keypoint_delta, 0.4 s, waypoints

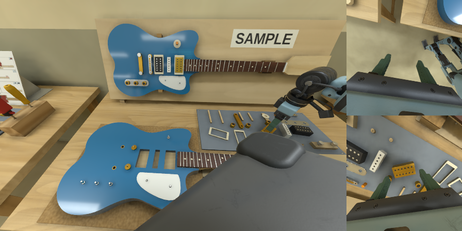R 449 386 335, 1 100 -1, -82 0 -58, 79. L -464 272 -92, 0 100 -1, 100 0 -8, 70. Base. Head -32 45. Camera 1303, 0 71 71, 100 0 0

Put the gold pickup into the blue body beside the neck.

R500539500500501501500501501 L500500500496500501505500500 B500500500 E501500
